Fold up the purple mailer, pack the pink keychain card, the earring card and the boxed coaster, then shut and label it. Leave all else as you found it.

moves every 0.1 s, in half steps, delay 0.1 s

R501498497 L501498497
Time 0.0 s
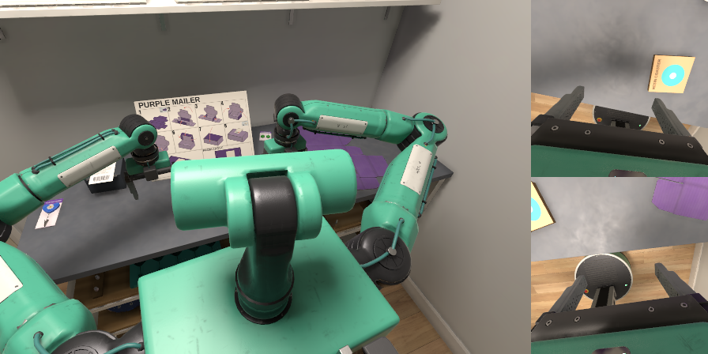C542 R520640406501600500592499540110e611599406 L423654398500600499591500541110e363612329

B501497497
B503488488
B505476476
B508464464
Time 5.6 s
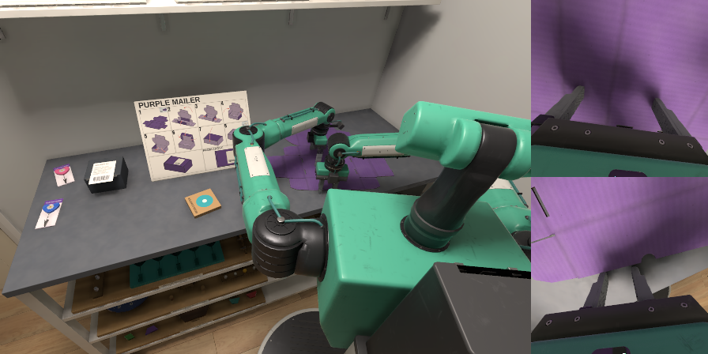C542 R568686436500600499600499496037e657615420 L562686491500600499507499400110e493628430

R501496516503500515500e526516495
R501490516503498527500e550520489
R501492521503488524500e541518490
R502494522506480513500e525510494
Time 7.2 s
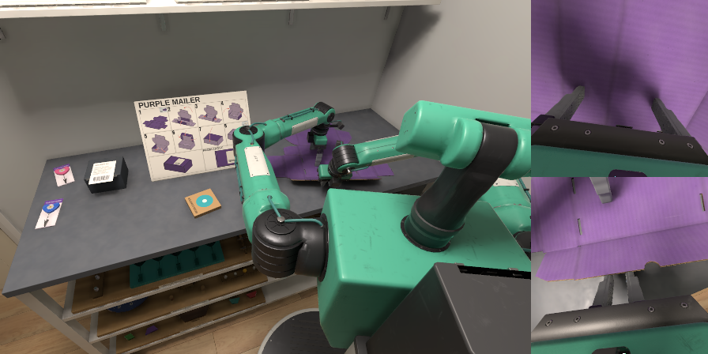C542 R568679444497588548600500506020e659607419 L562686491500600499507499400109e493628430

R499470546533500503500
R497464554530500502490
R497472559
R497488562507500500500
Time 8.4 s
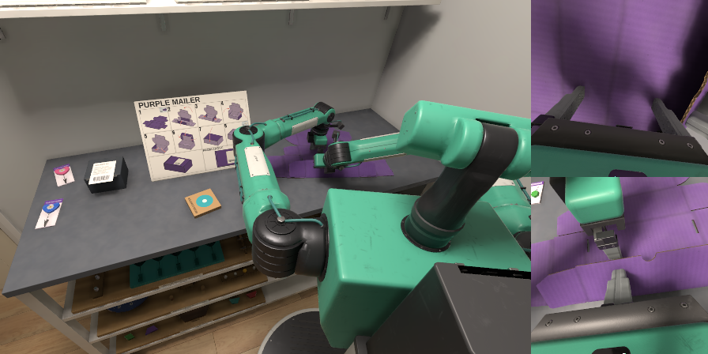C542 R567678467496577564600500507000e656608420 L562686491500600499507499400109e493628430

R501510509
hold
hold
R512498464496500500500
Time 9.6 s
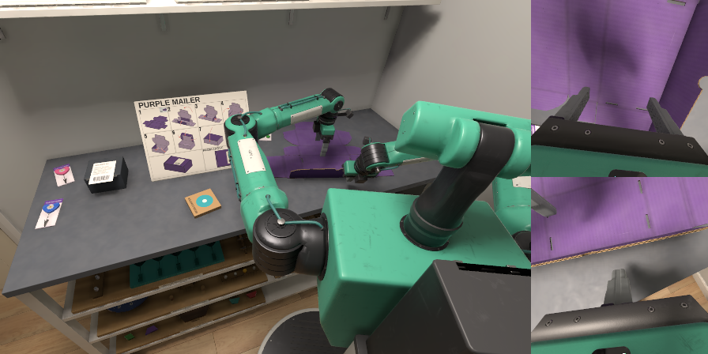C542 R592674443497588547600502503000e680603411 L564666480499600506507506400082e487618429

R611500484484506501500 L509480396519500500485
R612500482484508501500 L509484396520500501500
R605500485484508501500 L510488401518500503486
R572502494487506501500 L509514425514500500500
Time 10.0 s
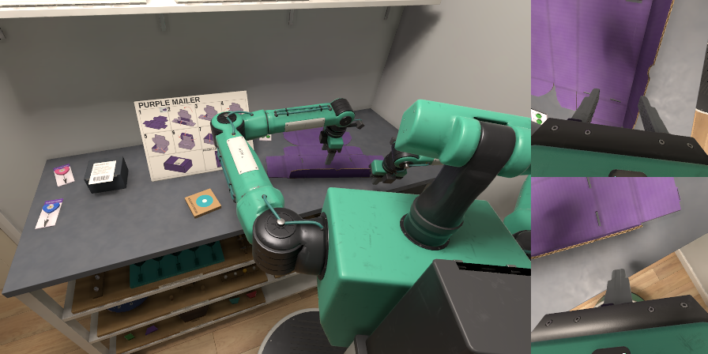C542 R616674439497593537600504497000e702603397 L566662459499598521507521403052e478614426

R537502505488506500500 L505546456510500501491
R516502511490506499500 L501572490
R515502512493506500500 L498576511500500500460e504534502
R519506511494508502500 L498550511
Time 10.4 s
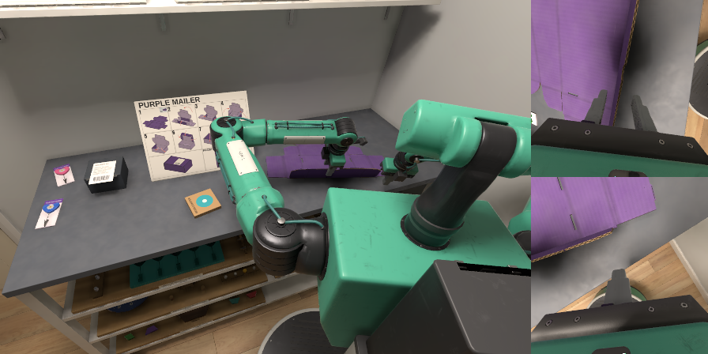C542 R625675441498596529600504492000e709604390 L567674453498596527507527404019e477620426

R521508515497508502500
R515512516504506502500e503504498
R511516517508506502500 L501506494
R509514518508506502500 L516506485
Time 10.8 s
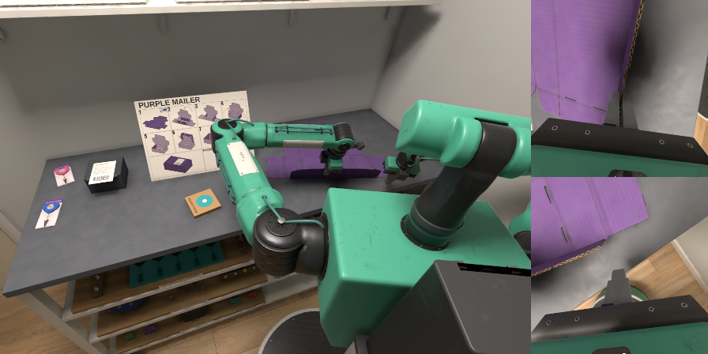C542 R628678444498595530599506487000e711605389 L567676454498596528507528404003e477620426

R508514516508506502500 L535506473
R508514516511504502500 L543506467
R505516516511504502500 L542506469
R504514514509504503500 L525512479
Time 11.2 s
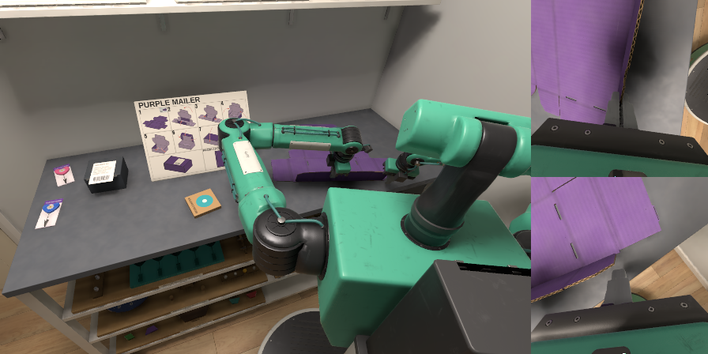C542 R630681447497593536598509485000e712607388 L573676449498596529507529405003e482620427

R504510517508506505500 L509518492
R500500533502510511500 L501520497
R495490551493514519500
R481484560484516527500
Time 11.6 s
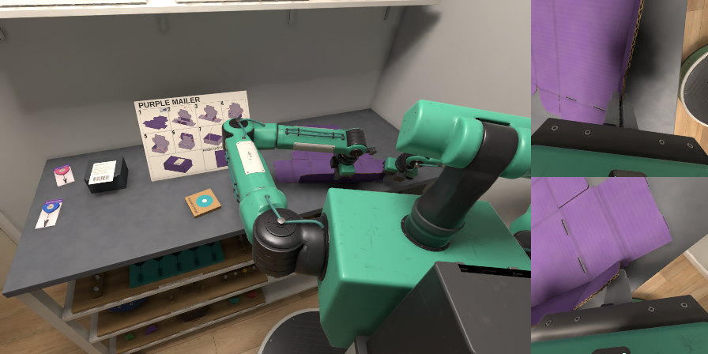C542 R630681455493592538596517477000e712611388 L575676447498595530507530405003e485621428

R466482555480516527500
R453486545476514525500
R443490530472514523500
R439492516472514520500e453506542
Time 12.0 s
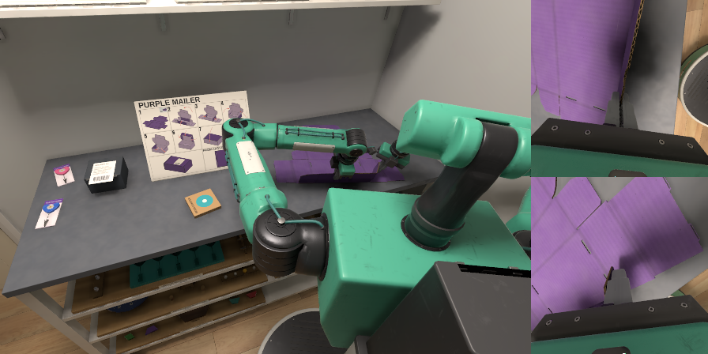C542 R623679464480595525589528465000e707612393 L575676448498596529507529405003e485621428

R436496501473512517500
R441500486473510513500
R448506474472512511500 L502520499
R459506469475512509500
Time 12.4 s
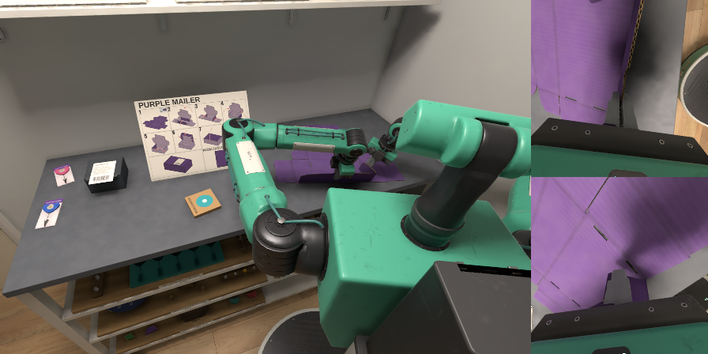C542 R609679462469595505581529449000e697615402 L575676448498596529507529405003e485621428

R469508467479512509500
R480508472486514504500
R488504481491518501500
R499492506492522498500 L501514497
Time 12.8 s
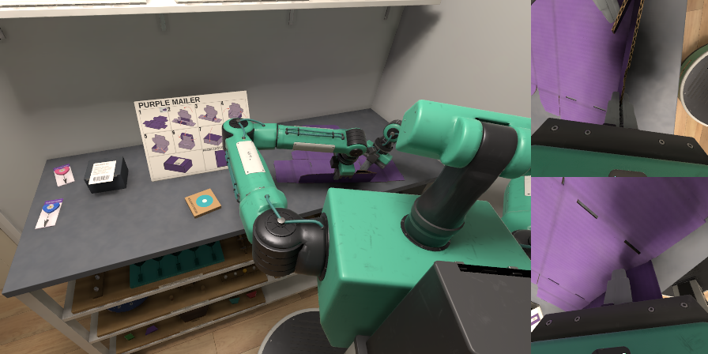C542 R604680457466594498574525437000e696616403 L575676448498596529507529405003e485621428

R509482530491526497500 L502510496496502500540
R513476542491528497500 L501506494496502500540
R515476545491530497510 L502498492497500499540
R520478546491530494507e479480511 L501450483499500498527
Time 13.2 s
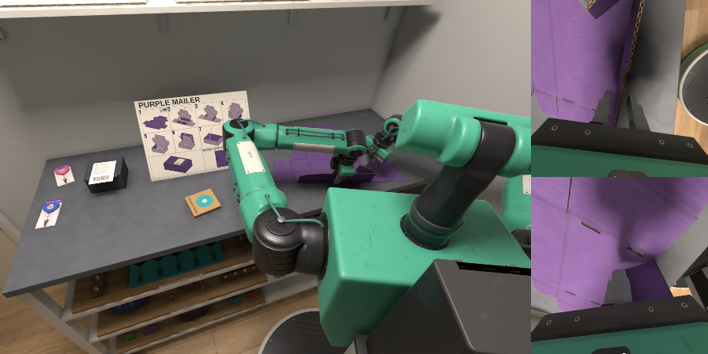C542 R607676465468595498559518422000e693614405 L576677447498596528507528404044e485621428

R526482548493530493500 L500414481497500499527
R536488553495528489500 L495424515490500499500
R547494558496528486505 L493458559483500499516
R553502561495526484500 L489490590480500499500e507502503
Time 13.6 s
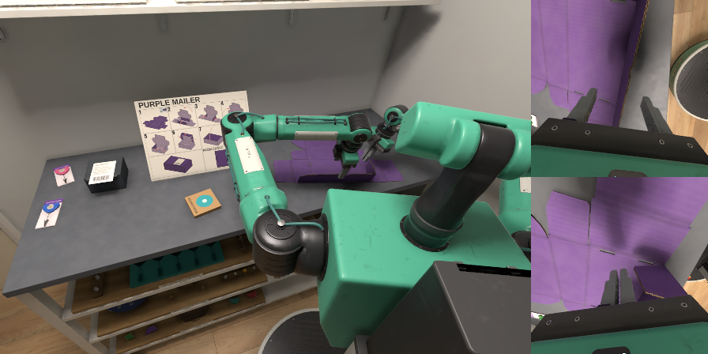C542 R615674477475597499542510410008e689610407 L575663451498598521507521403087e485615428

R557504563496526483506 L488506600478500500516e515506505
R558502560498526482500 L488514603478500500500e529510508
R558504558498526482500 L487522599480500499507
R554506558498526482500 L492538584484500498500
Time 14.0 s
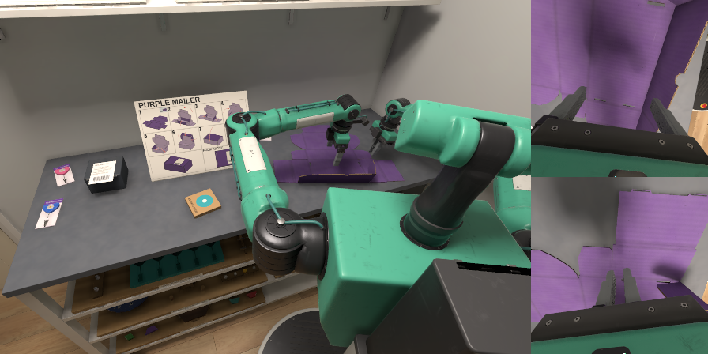C542 R626675488485599500527504404014e684609410 L573665470499600506507507400110e488616429

R551518553498526482500 L493562564492500498500
R540536541499524484500 L495580541497500499500
R527546528500518486500 L496584524
R513538513501510490500 L497560509
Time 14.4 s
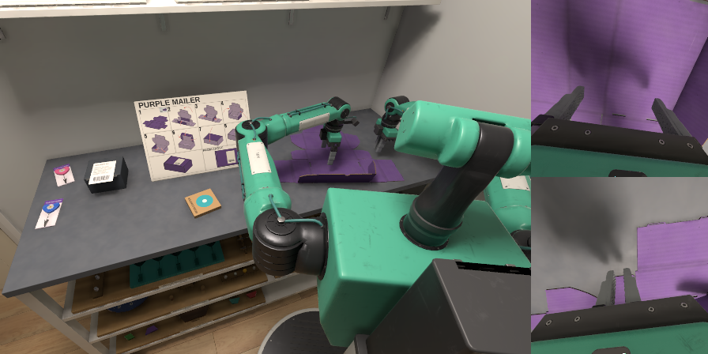C542 R636681500498600499508500400014e674612415 L572681483500600499507499400110e495626431

R502524503 L497530502e504512500
R498514497 L499514498
R500514496 L501514497
R501516497 L501518497
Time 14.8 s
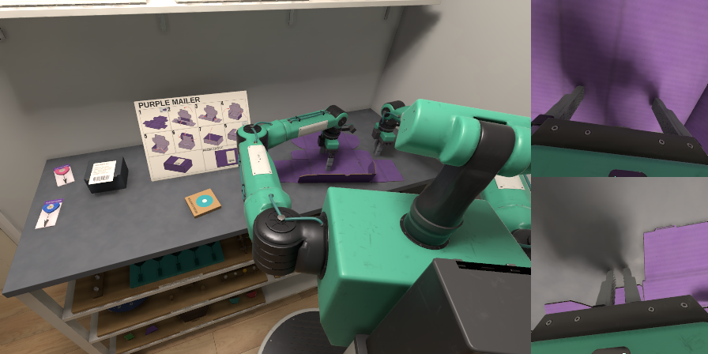C542 R637685500500600500507500400014e673614416 L572686483500600500507500400110e496627431

R500514500 L499516498
R500514500
L500516500
hold
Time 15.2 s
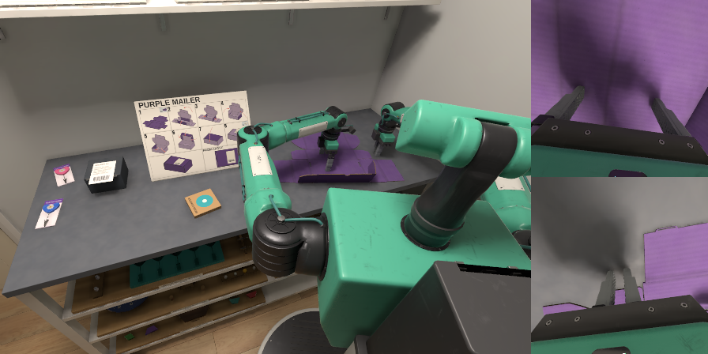C542 R637686500500600500507500400014e672615416 L572686483500600499507499400109e496628431

hold
R492506495500494500505 L502522499
R485502491500488500510 L502528499
R479500490500486500500 L504532500
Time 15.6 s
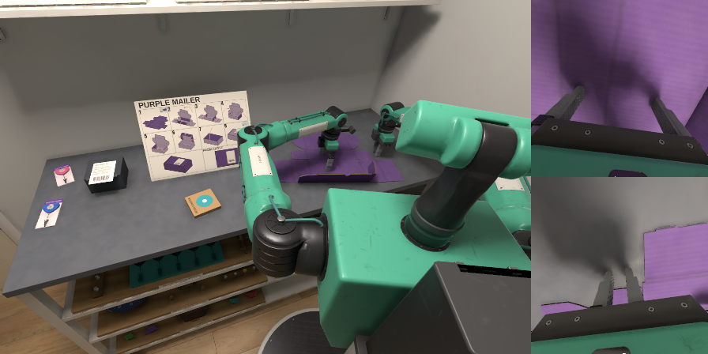C542 R636686500500600500509500400024e672615416 L572686483500600499507499400109e496628431

R480500491500486500500 L504536500
R483500496 L507536500
R489498502503498501500
R489496502515500505500
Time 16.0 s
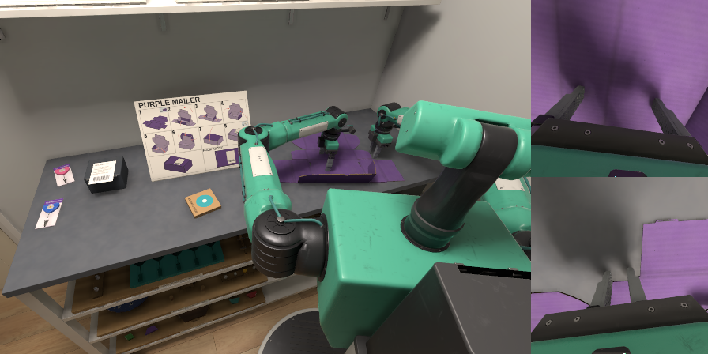C542 R633686498501600500517500401024e671615416 L572686483499600499507499400109e497628431

R491492501528502506500
R490492499525512505500
R487494499512520507500
R487494499498516516500
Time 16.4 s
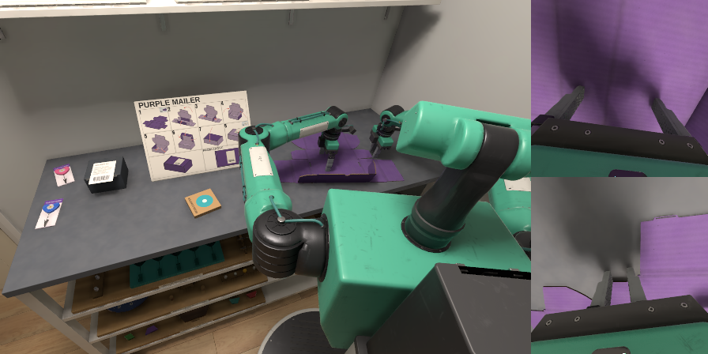C542 R632685498500599516508516402024e679612413 L572686483499600499507499400110e497628431

R490492499488506526500
R488490500485498531500
R488488500483496532500
R484486501486494533500
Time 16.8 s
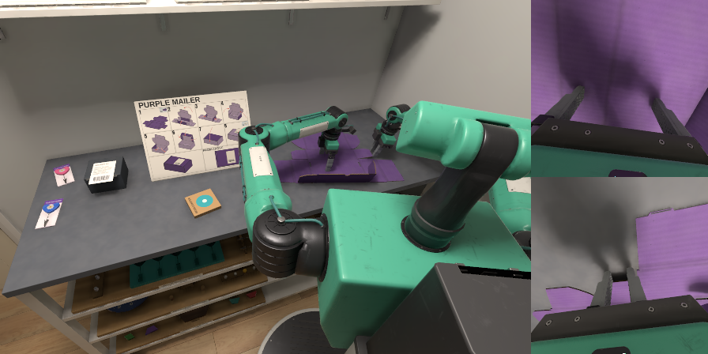C542 R632683498484598508504509400024e681615412 L572686483499600499507499400110e497628431

R481486500488494529500
R476482499490494521500
R471480500492496510500
R468480499496498505500
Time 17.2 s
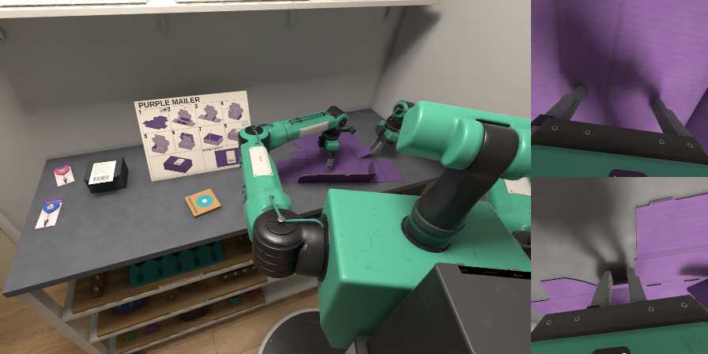C542 R628679498467594499507501400024e681619412 L572686483499600499507499400110e497628431

R467478500499498503490
R458480501503488501500e473488510
R447484503507476500500e464488514
R441492500510470501500
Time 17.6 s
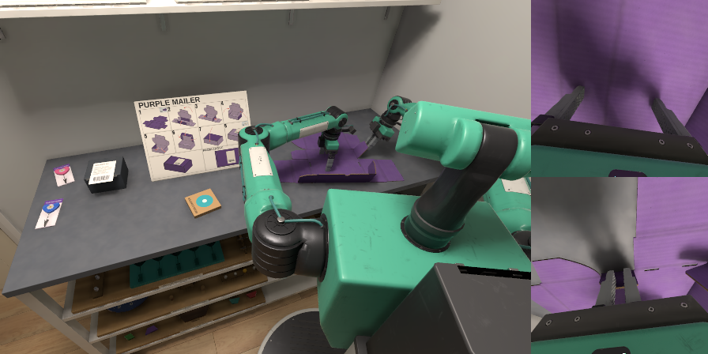C542 R619675498466594498516503401014e675616415 L572686483499600499507499400110e497628431

R441502497511470502500
R445518495511470502500
R450528496511468502500
R459534495511468502500
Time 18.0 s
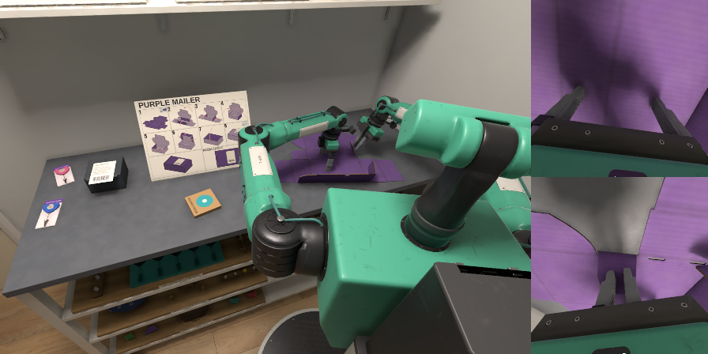C542 R607677497466594498538511408014e669619417 L572686483499600499507499400110e497628431

R473532498511470502500 L506530498
R484528498512470500500 L493504493
R491514497512470500505 L476474482502500499481
R493484481511470495500 L452460466504500500500
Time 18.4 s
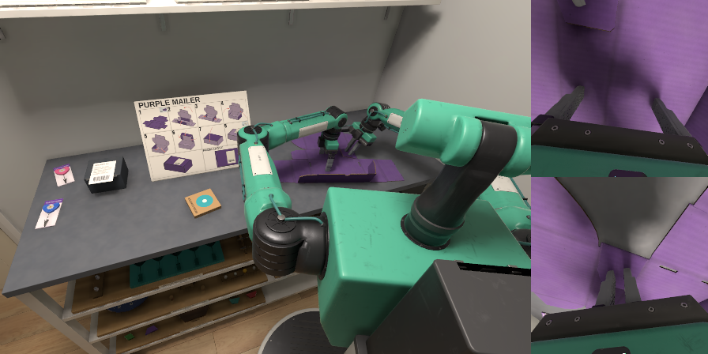C542 R603683497466594498555518419014e667622418 L571686483499600499507499400110e496628431

R491462460511470488513 L436460453506500498462
R487458451511468484500 L429478448506500498500e414488474
R489472450508468483515 L428492447506500501472
R491488449506468484500 L428498447506500501500
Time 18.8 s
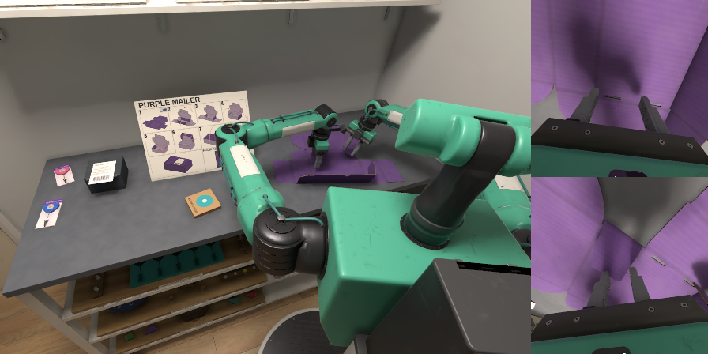C542 R600676488477597498576517437046e670615417 L555680472500600504507504400044e475624425

R491496449506468487517e503480498 L428500447506500501472
R490500447506468487500e502482499 L428498447506500501500
R490500447507468486517e501480497 L430498443506500501480
R488504448505468485500e494484499 L442500435510500501500
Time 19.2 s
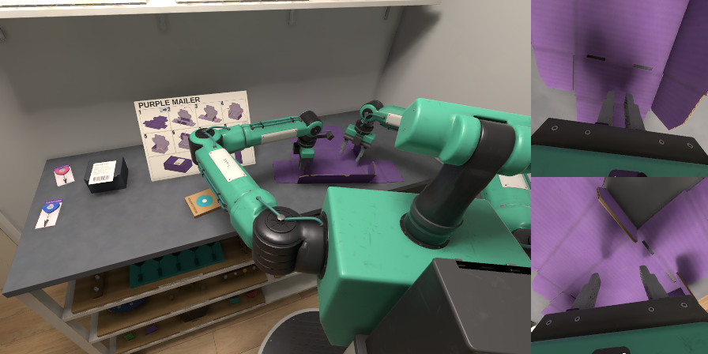C542 R598676478488599499590511458080e672610416 L540680461499600509507509401000e457624416

R487510451505468485520e492496503 L456502428513500501500
R487520458505470485500e483498506 L476502422517500501500
R487534465503476486500e478504507 L492506417520500501500
R491532479500486493500 L501506416523500502500
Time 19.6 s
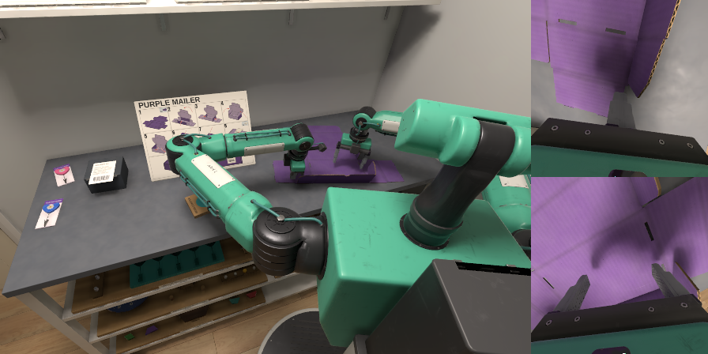C542 R595680470498600500597502477100e671608416 L534680447499598520507520402000e448624408

R497522492 L511502421523500502500
R503518498500500500500 L540508448521500503500e528508525
R502516499 L566512484520500501500e560512549
R503516501 L554516529513500501500e553514542
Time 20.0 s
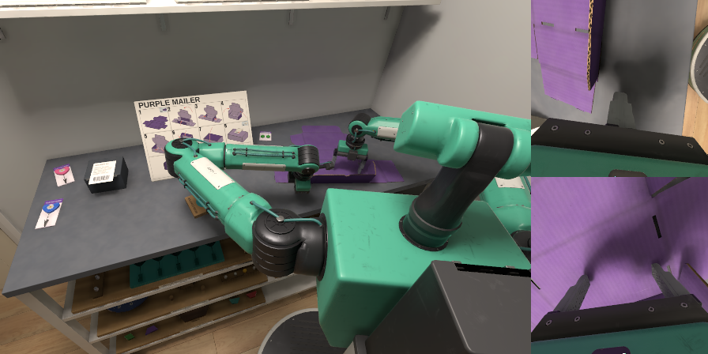C542 R594684468500600500598500481100e669610417 L539682434498593537506537407000e447626407

R502516499 L527516561504500500500e527512520
R502520499 L508498571499500491500
R500526500 L502480565495500484500
R499528498 L509474563489502479500
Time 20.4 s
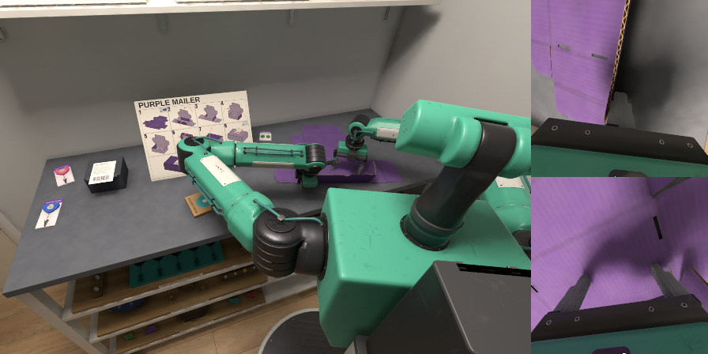C542 R594685468501600500598499481100e668611417 L544682447502592538509538408000e452628412

L525476560485502476500
L540478551482502476500
R502528499 L552480536481504479500e527498520
L558486520479506482500
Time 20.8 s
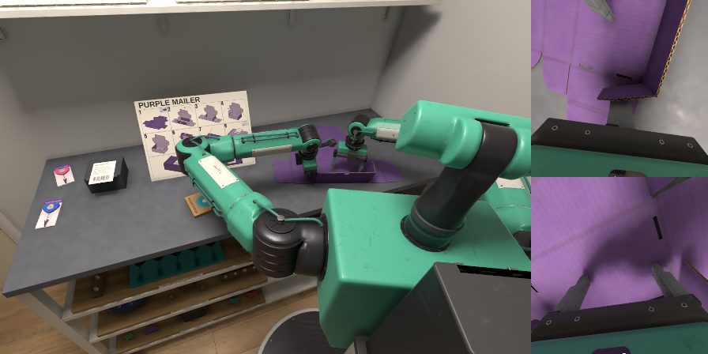C542 R594685468501600500598499481100e668611417 L552678458518595525512524404000e455628414

L564490507479506482500
L561498492479506485500
L556504480480506487500
L548510474484506489500
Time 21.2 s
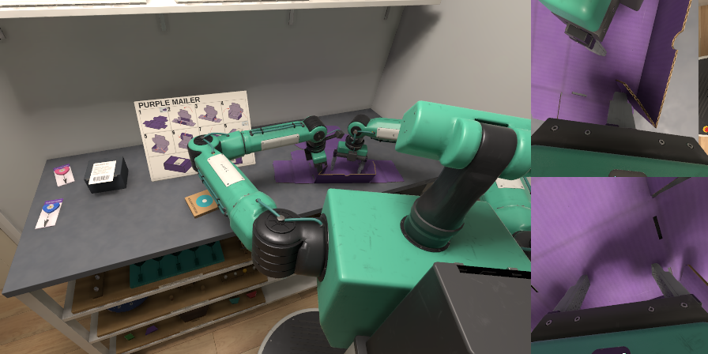C542 R594685468501600500598499481100e668611417 L564677456530595509509507401000e462630418

L537514472486506490500
L524514475
L513510487
L494498528
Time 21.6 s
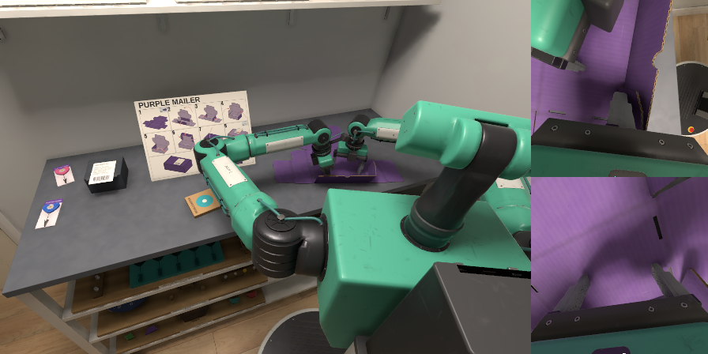C542 R594685468501600500598499481100e668611417 L570680451534594503507500400000e465634419

L472488568
L455484586499500506500e503478505
L446486582499500513510
L436490574500500519508
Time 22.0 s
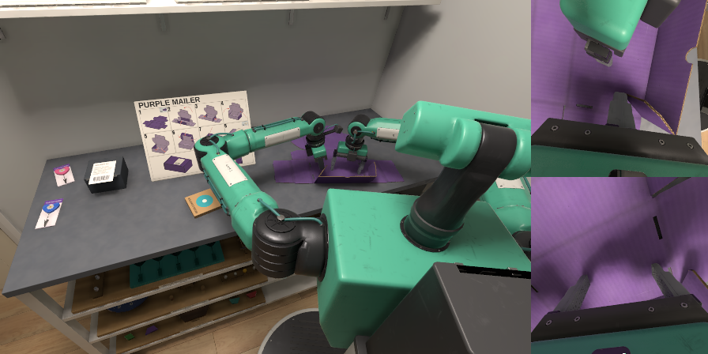C542 R594685468501600500598499481100e668611417 L562677467530595502507500400008e466630420

L423496569499498524500
L418498565498498527504
L420500564498500530508
L423504561500500529500
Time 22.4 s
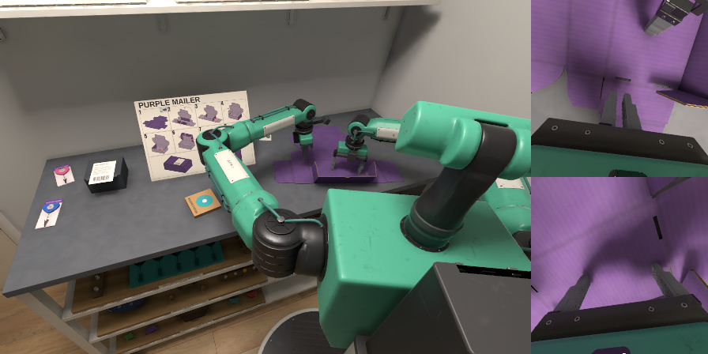C542 R594685468501600500598499481100e668611417 L547676480515599501507500400014e467627421

L430512557499500524500e517482508
L444528546500500514500
L461540535500500507500
L480536520
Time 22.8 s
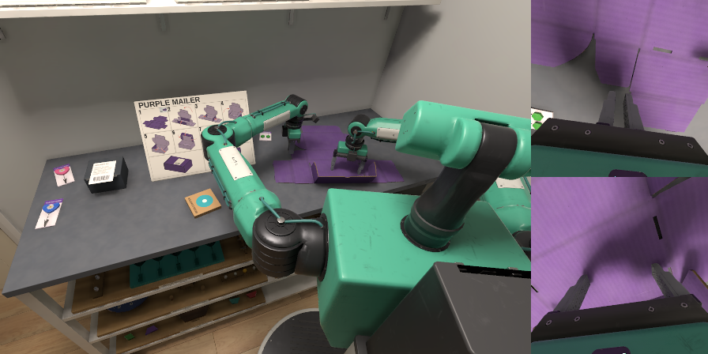C542 R594685468501600500598499481100e668611417 L532682491501600499507499400014e470625423

L495524508
L501518502
L502516499
L502516499
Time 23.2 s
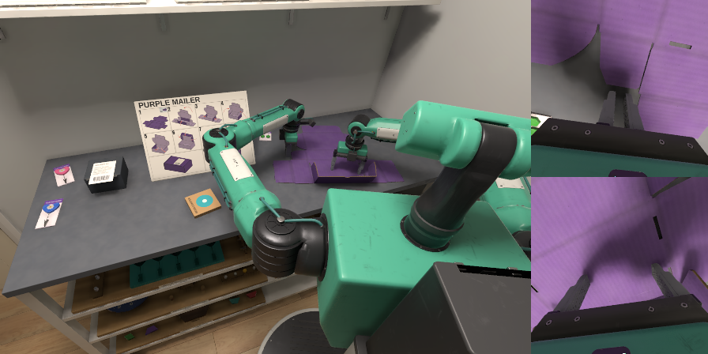C542 R594685468501600500598499481100e668611417 L532686492500600500507500400014e471627423

L500516500
L501510502
hold
hold
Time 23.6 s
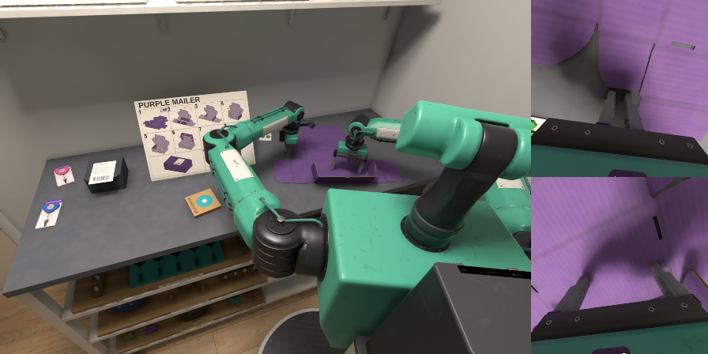C542 R594685468501600500598499481100e668611417 L532687492500600500507500400014e471627423

L507504500500512500510
R499530498 L512500500500522500500
R499532498 L513500499500518500500
R499536498 L512498500504506500500
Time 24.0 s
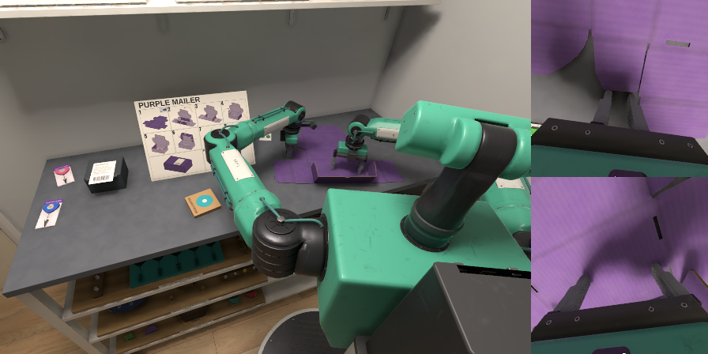C542 R594685468501600500598499481100e668611417 L533687492500600499497499400024e472628423

R496536498 L510496501517500501500
L510492501528498499500
L512492500524488497500e476492489
L513494499513480494500
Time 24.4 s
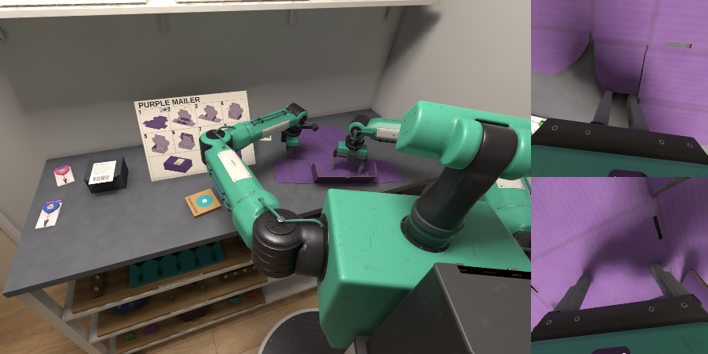C542 R594685468501600500598499481100e668611417 L533686492499599514501514401024e467627421

L513494499500484486500
L512492500493496474500
L513490499488502467500
L514490500487504465500
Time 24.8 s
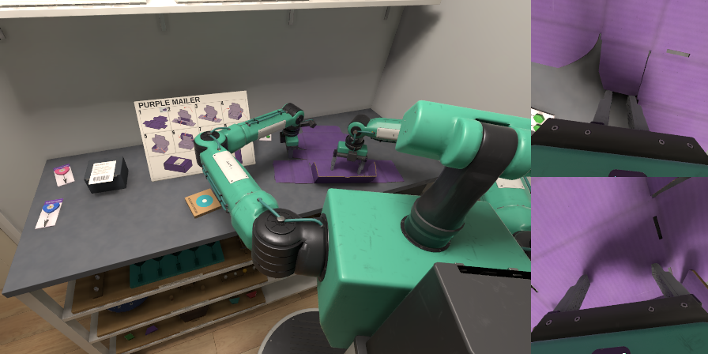C542 R594685468501600500598499480100e668611417 L534684492512599512509510401024e464628419

L517486501490506466500
L522484500492506469500
L527482502493506478500
L530482502492504488500
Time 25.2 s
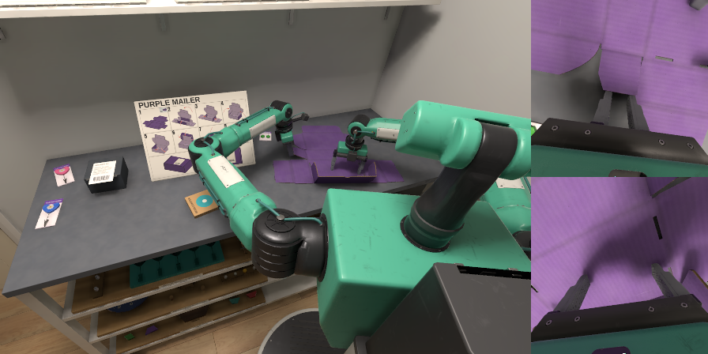C542 R594685468501600500598499480100e668611417 L536681492530595505507503400024e461631417

L534480502
L535480503499500498490
L545482507e531490518
L554484510e541488523
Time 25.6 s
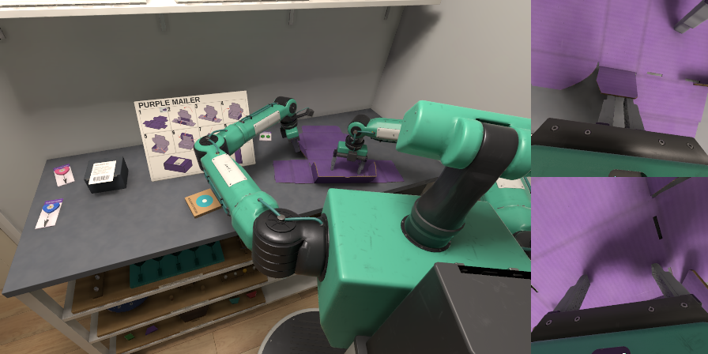C542 R594685468501600500598499480100e668611417 L543677492534594502506500400014e465631420

L559492510e542492521
L559500507
L555516505
L553528504
